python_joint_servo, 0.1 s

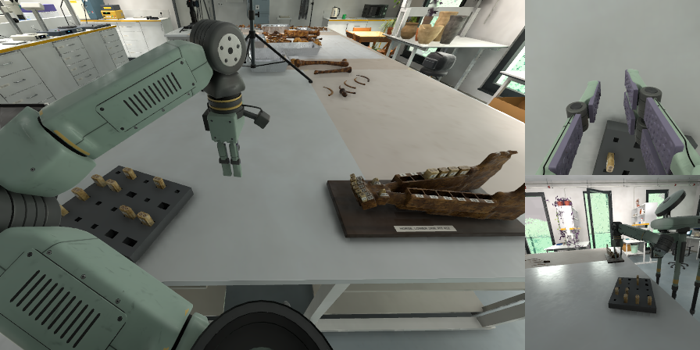R joints -71 109 62 112 60 107 48, 605 66 144, 0 0 -100, -99 14 0, 26. Torso joints 617. Base. Head -1 43. Camera 239 -1 451, 73 -1 -68, -1 -100 0
arm.servo_j([-1.246, 1.908, 1.081, 1.953, 1.054, 1.859, 0.839])
arm.gripper.move(0.026)
torso.move(0.617)
base.move(0.000, 0.000, 0.000)
head.move(-0.009, 0.750)

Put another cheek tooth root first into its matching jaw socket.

arm.servo_j([-1.361, 1.902, 1.108, 1.925, 1.087, 1.860, 1.022])
torso.move(0.618)
